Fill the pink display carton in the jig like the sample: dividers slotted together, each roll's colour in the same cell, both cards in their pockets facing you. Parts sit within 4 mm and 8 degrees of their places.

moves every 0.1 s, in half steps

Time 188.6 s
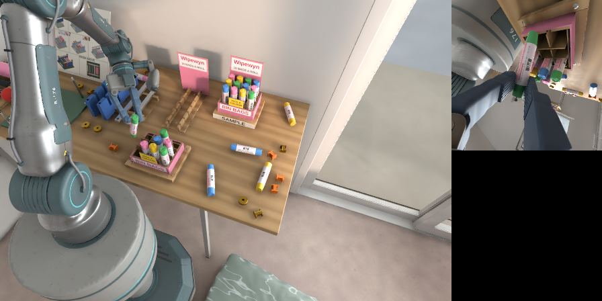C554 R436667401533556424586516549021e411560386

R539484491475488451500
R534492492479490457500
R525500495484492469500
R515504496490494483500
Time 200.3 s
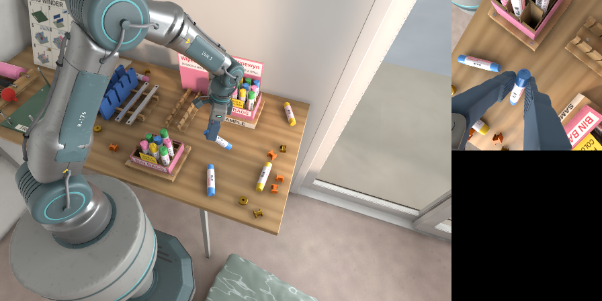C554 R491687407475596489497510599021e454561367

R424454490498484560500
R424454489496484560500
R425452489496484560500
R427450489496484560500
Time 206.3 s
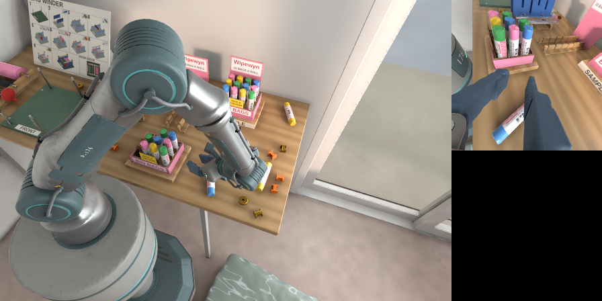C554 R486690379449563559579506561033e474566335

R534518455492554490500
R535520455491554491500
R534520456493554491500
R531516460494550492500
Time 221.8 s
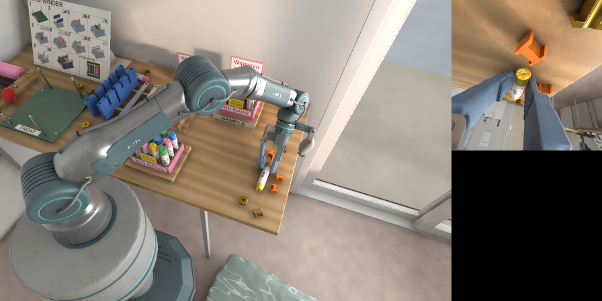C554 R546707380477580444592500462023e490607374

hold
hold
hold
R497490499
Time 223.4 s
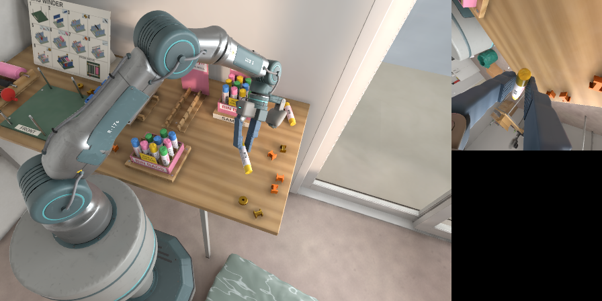C554 R521683386479575437585546527021e473583377

R436468513506456536500
R436468514505456536500
R438468513505456535500
R438468514505456536500
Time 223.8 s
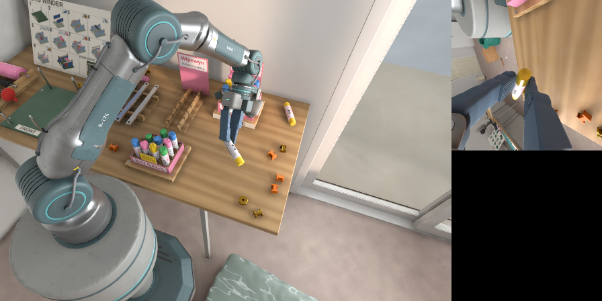C554 R508677389482572433556563553021e464576379

R439468514506454535500
R438470513504454535500
R440470513503456536500
R439470513502456535500
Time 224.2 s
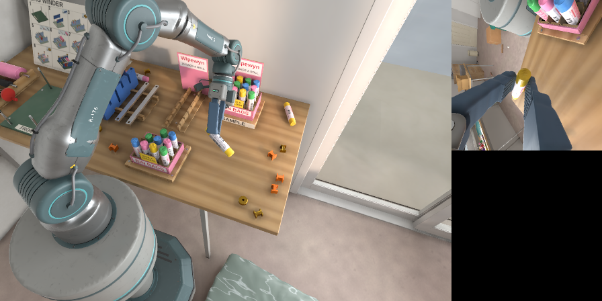C554 R495671392487570430517571568021e455570380

R440468514503454534500
R439468513502454534500
R441470513501454536500
R442470514500456536500
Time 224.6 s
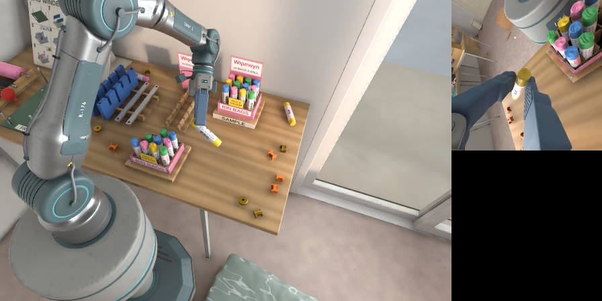C554 R483665395494569428475569568021e445564380

R440470515499456534500
R441470514498454534500
R443470514497454534500
R442472512496454535500
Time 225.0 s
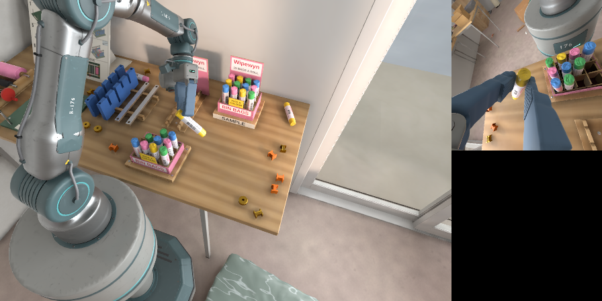C554 R471659399502567426438559551021e435560379

R443470512494454535500
R443470512495456535500
R445472513493456535500
R444474513491456536500
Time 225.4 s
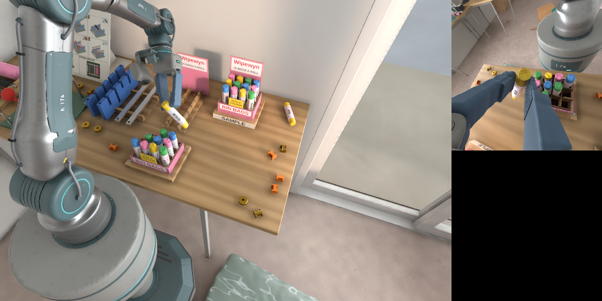C554 R459653402511565425412541523021e427556378

R446476514490456535500
R447480513487456535500
R447486510486458536500
R449494510484460535500
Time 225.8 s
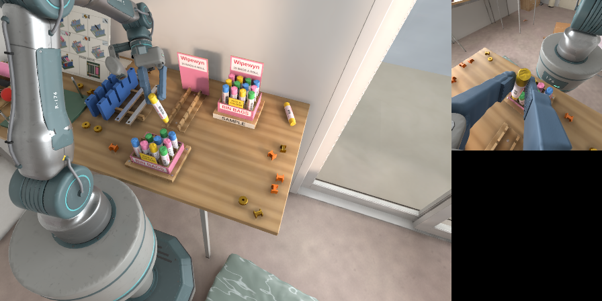C554 R448650405519562424402517489021e419555378

R453500510483464533500
R464520507485470526500
R475542505490480519500
R487562501495490511500
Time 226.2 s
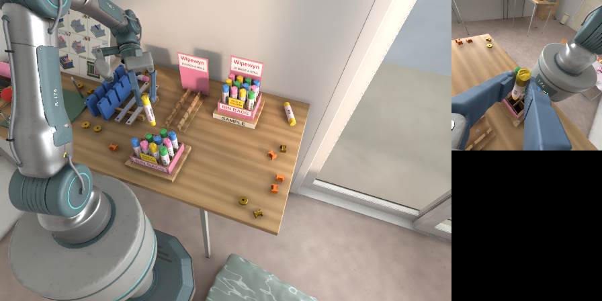C554 R441656407524558422405498469021e415558383

R496570499
R500558496500500500500
R500538496
R499518497
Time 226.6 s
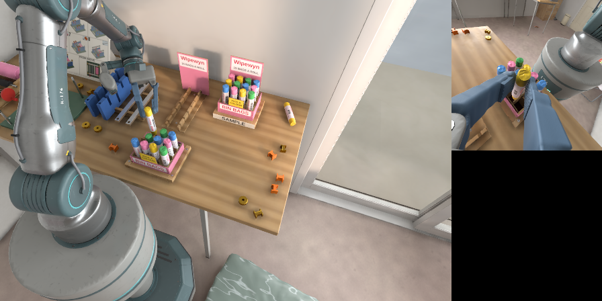C554 R440667407524557422405497469021e415563390

R501504498
hold
hold
hold
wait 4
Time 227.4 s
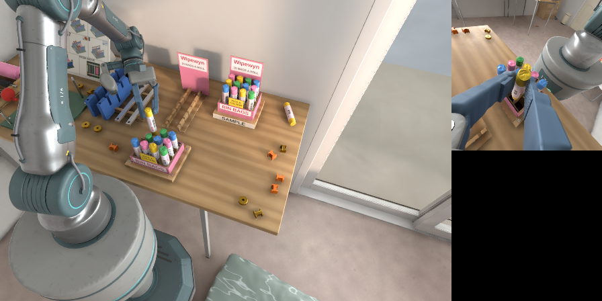C554 R441668407524558422405498469021e416563390

R501498496
hold
hold
R501498498
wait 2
R505502493
R506504489
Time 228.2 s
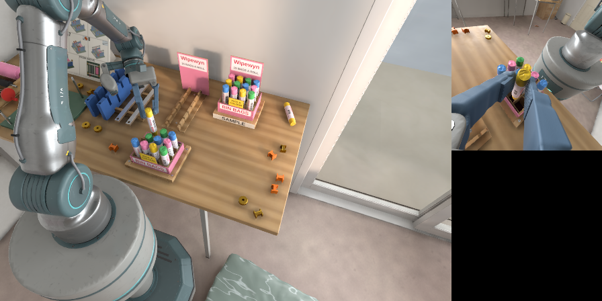C554 R441668406524558422405498469021e416563390

R507510488498502499500
R503514491
R501520496496500499500
R498524499
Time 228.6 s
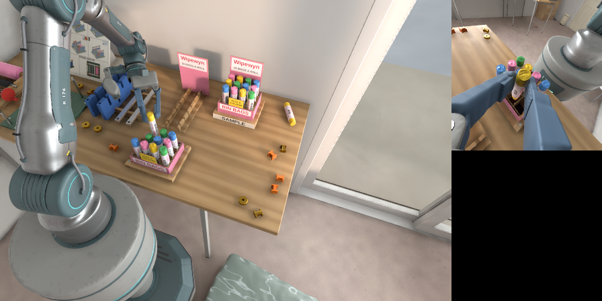C554 R442671405524556421405498469021e417565392

R498532499496500499500
R501538498496500499500
R501542498
R501540496502500501500
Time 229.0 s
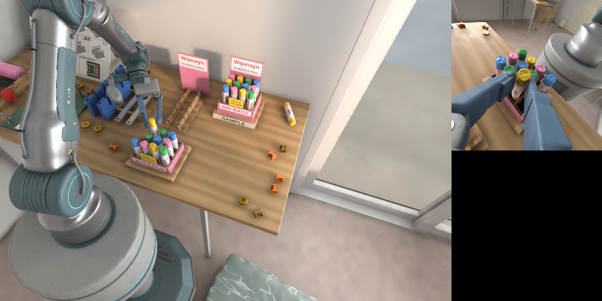C554 R442679405525554419405498469021e417571398

R500534494506500500500
R501528492508500501500
R500518494508500503500
R501510496506500502500
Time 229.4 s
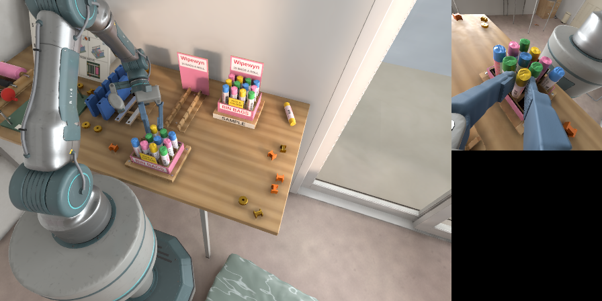C554 R442686404524558422405498469021e418572399

R501504498
R501500498
hold
hold
R501498498500500500510
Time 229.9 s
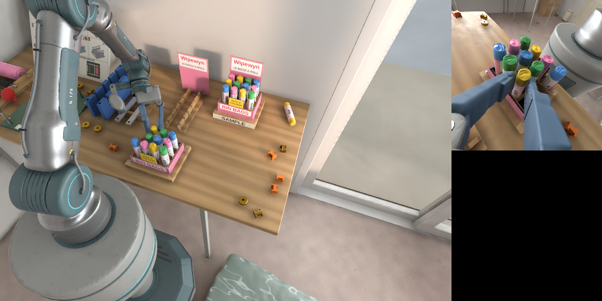C554 R442687404524559423405498469021e418572399

hold
hold
hold
hold
hold
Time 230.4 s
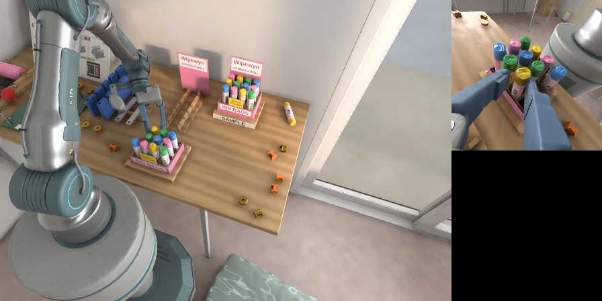C554 R442687404524558422405498469031e418572399

R498496499
R494490504
R491480514
R489468524
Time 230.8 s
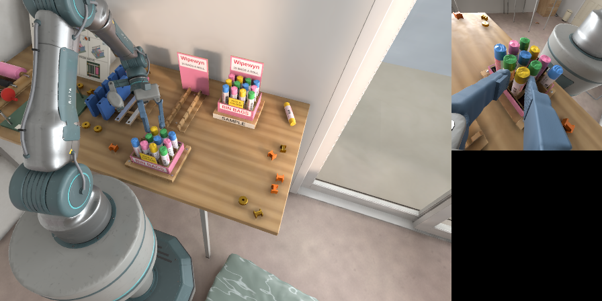C554 R441684406524558423405498469031e417571399

R489452526
R490440522
R494440511
R499452502
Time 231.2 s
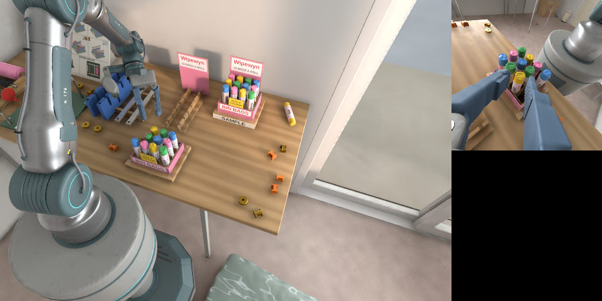C554 R439673410524559423405498469031e415568395

R501472498
hold
R501498498
hold
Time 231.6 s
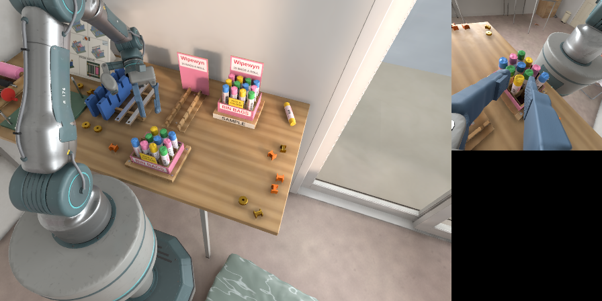C554 R439671410524558422405498469031e415566394

hold
B504496500
B509491500
B511490500
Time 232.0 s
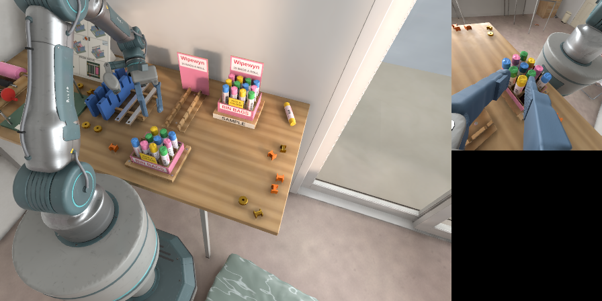C554 R442671412524558422405498469031e417566395

hold
hold
hold
hold
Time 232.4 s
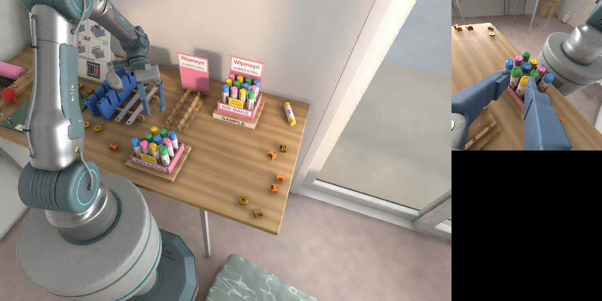C554 R443671412524558422405498469031e419566395

hold
hold
hold
R516498502504500501503
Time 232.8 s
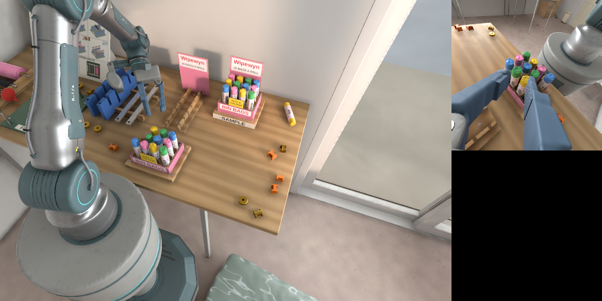C554 R443671412524559423405498469031e419566396

R537496509510502501500
R567494520518504502500
R590494526526504505500
R606494530530504505500
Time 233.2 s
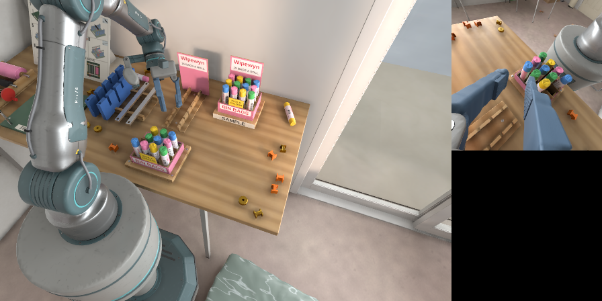C554 R459670417520570431404500472034e426564392

R612492532532504505500
R615490535532504505500
R615492536532504505500
R615492534532504504500
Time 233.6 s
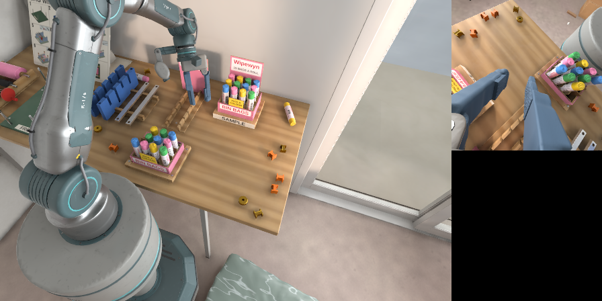C554 R483669425514584448403501476034e437563387

R613492534532504506500
R615490535532504505500
R615492536534506504500
R613492537534506503500
